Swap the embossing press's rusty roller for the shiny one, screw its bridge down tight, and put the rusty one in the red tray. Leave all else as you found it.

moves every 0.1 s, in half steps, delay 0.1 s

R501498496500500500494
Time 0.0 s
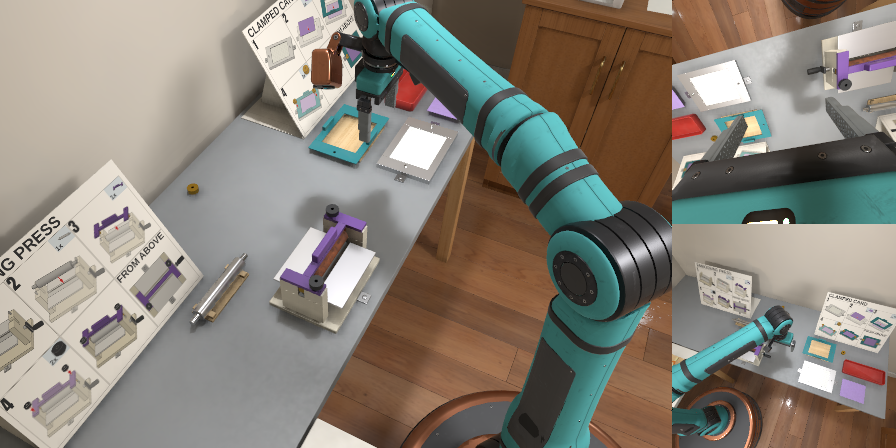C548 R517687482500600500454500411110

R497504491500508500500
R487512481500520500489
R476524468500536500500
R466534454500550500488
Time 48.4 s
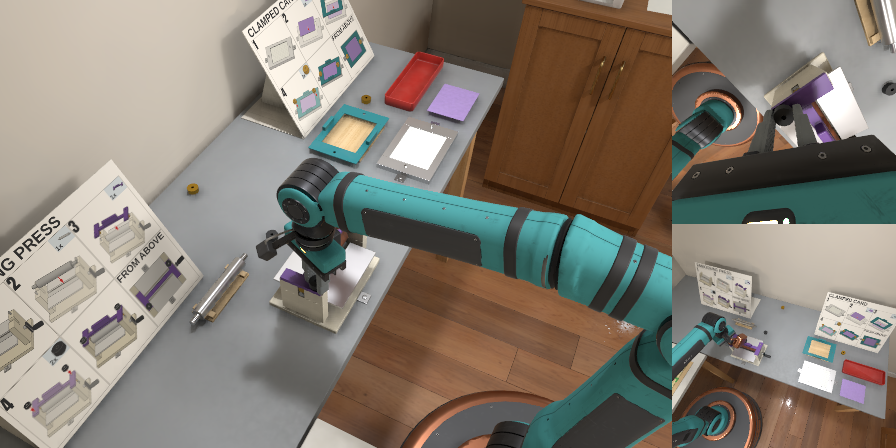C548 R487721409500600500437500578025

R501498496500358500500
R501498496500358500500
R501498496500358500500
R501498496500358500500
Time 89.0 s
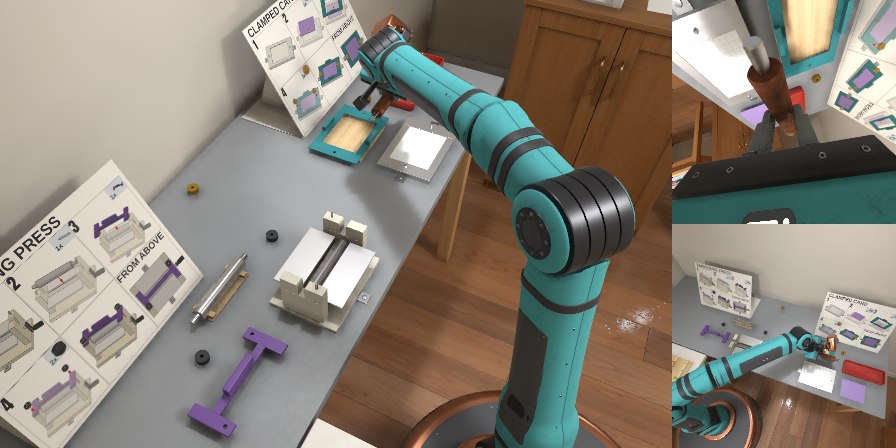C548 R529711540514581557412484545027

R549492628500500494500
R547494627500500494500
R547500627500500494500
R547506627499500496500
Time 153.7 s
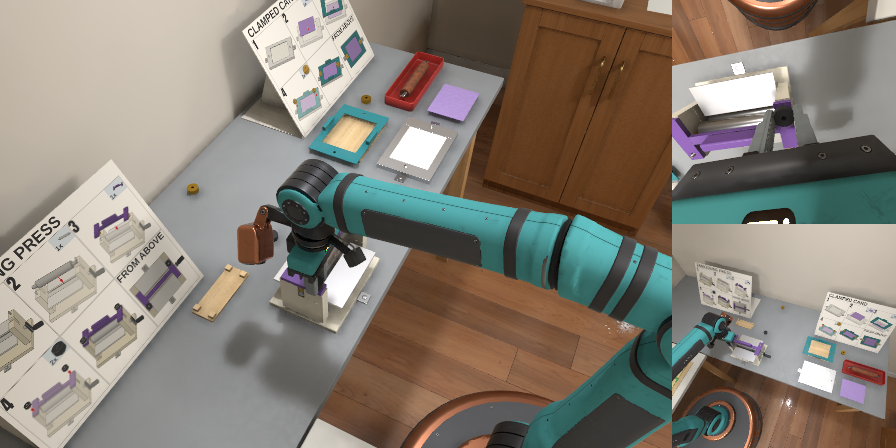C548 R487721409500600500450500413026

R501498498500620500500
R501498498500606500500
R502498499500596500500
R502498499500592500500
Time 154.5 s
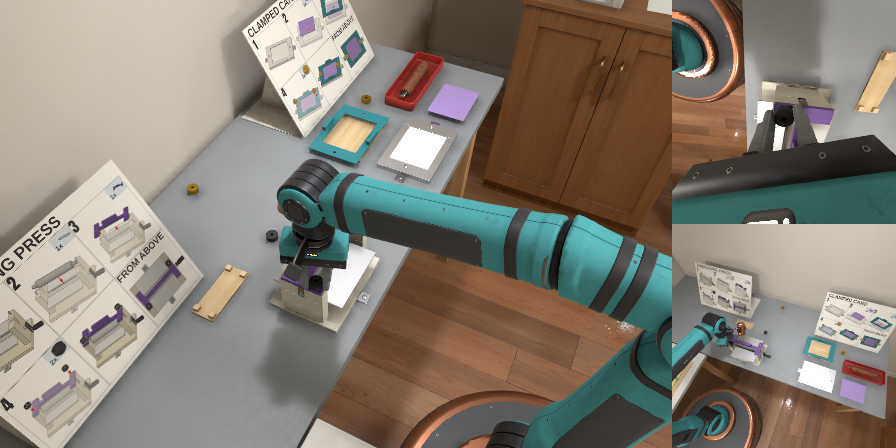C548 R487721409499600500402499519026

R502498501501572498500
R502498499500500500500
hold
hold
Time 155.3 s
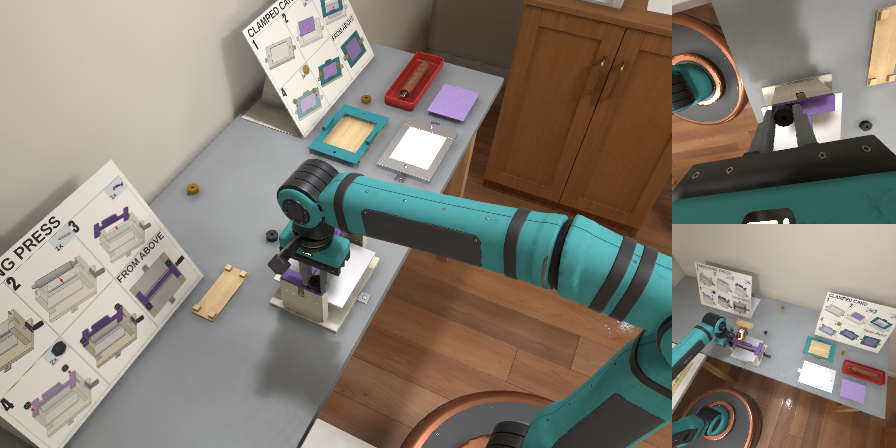C548 R487721409500600500410500544025

hold
hold
hold
hold
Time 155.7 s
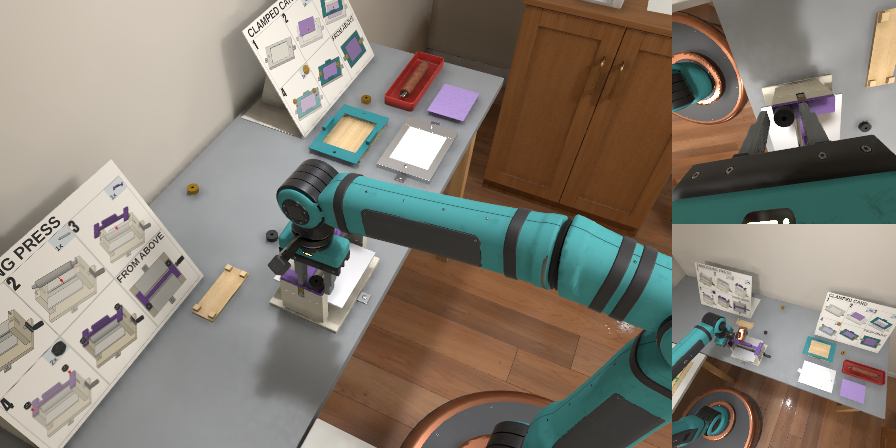C548 R487721409500600500410500543042

R502476501
R498452506500496500500
R486438533500480500500
R470438566500462500500
R454452597500446500500
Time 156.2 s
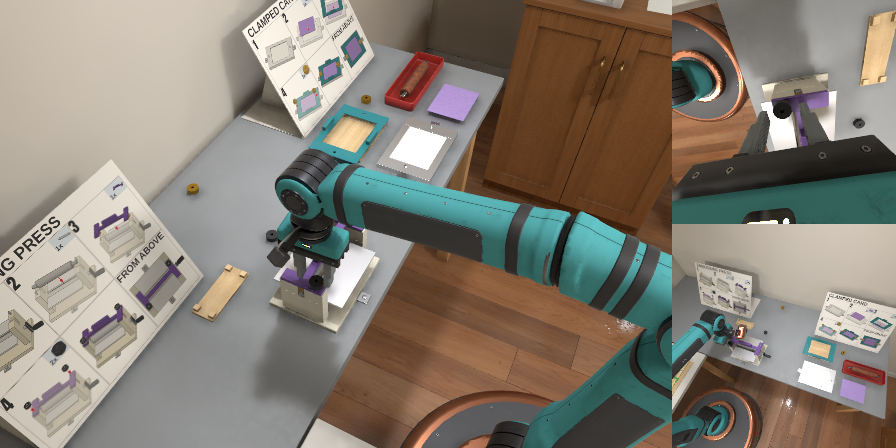C548 R486716411500600500408500540042

R445464613500436500500
R443480621500432500500
R442496622502430501500
R443524619502426501500
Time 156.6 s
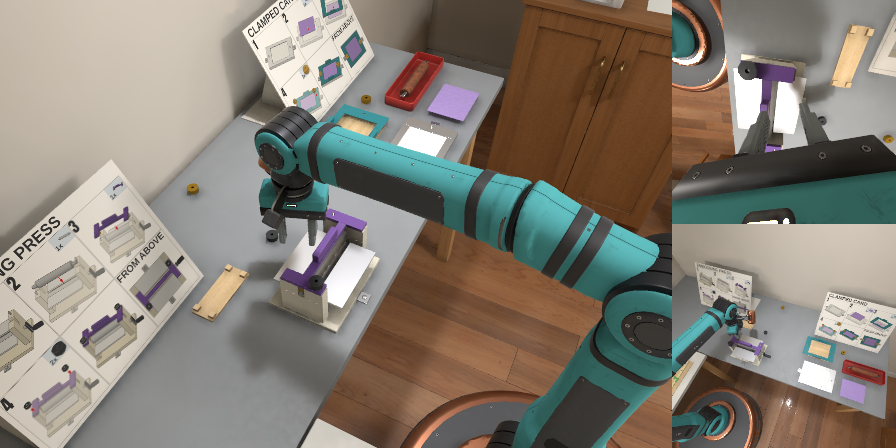C548 R479709425500600500401500512042

R448552610502424501503
R454580597500424500500
R459596586501426502500
R465604573501432502500
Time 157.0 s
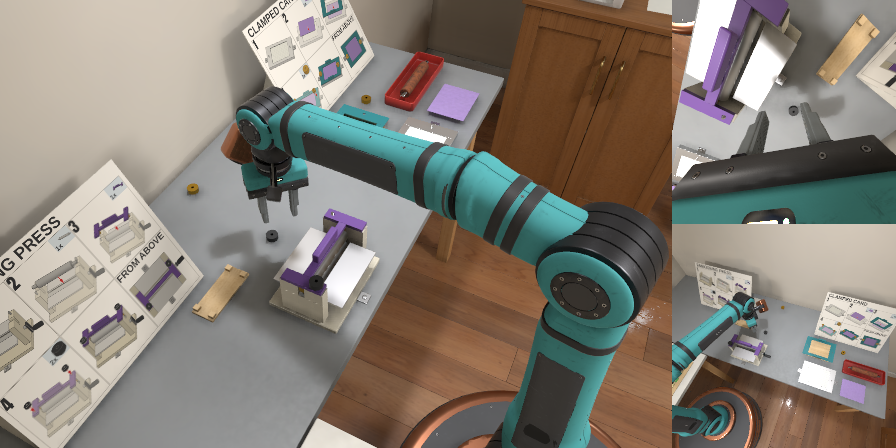C548 R468716447500600500407500464045

R471600560502438501503
R478584546502450501500
R484562533502462501500
R490534518
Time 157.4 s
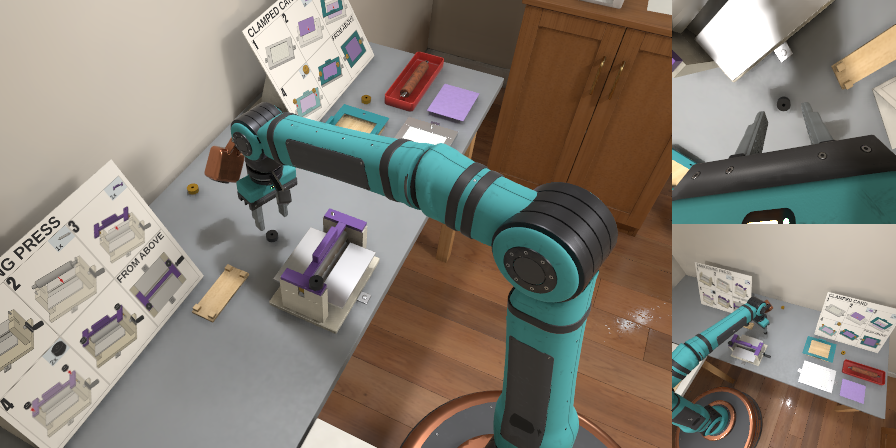C548 R463733458500600500426500432048

R498514508500490500500
R500504500
hold
R501498498
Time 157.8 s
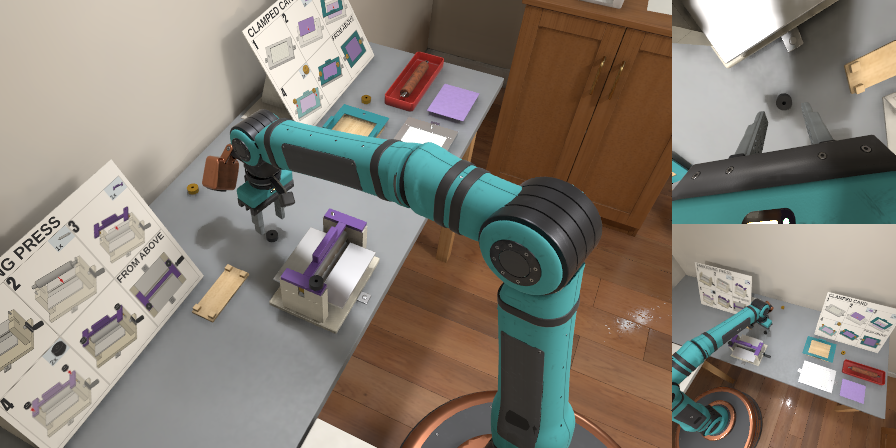C548 R462737461500600500433500425048

hold
R501506498
R501522498
R501536498500500500496
R501544498
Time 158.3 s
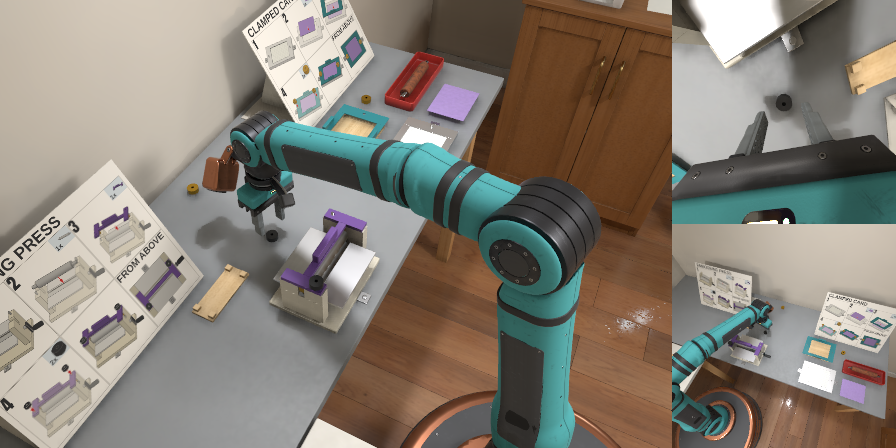C548 R461738461500600500433500425048

R501542498500500500493
R501538498
R501528498
R501516498
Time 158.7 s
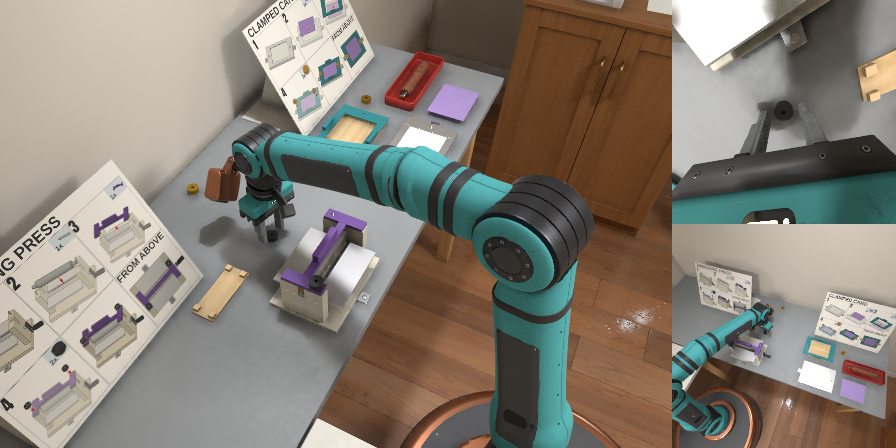C548 R461746461500600500433500425040

hold
hold
hold
R502498499502500501460
hold
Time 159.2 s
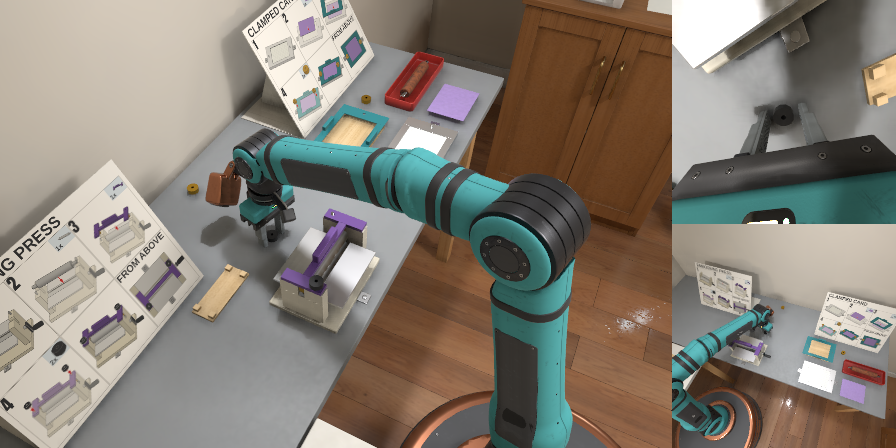C548 R461749461500600500433500425040

hold
R501498498
hold
hold
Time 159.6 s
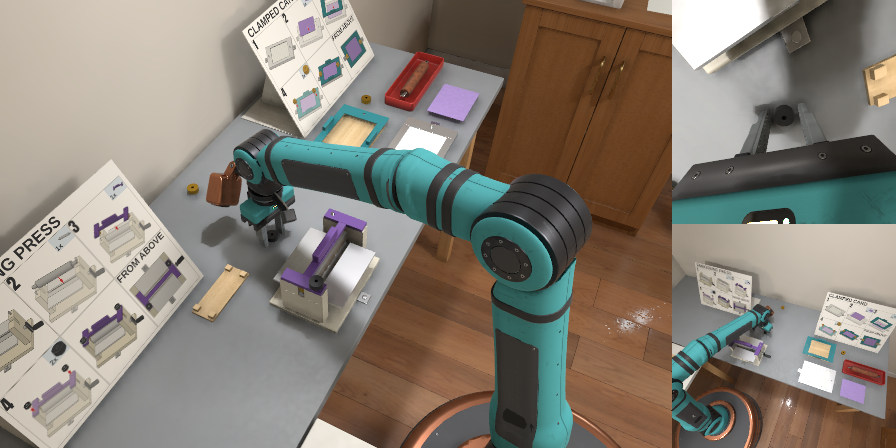C548 R462749461500600500433500426030

hold
hold
R501476498
R505450497500494500500
R514416494500478500500
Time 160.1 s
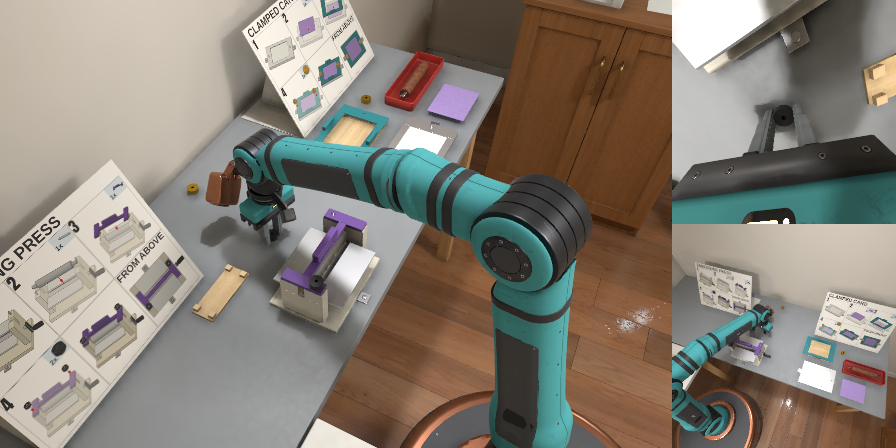C548 R461747461500600500433500425026

R528394492500460500500
R541378489500444500500
R550374488500434500500
R565384484498426499500
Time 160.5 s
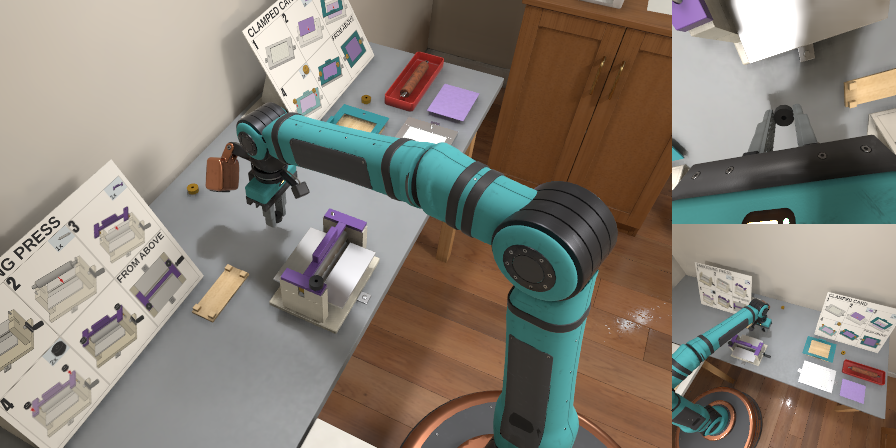C548 R465733460500600501449500414026

R581402481498424499500
R602432474498424499500
R613460472500428500500
R608486474501438498500
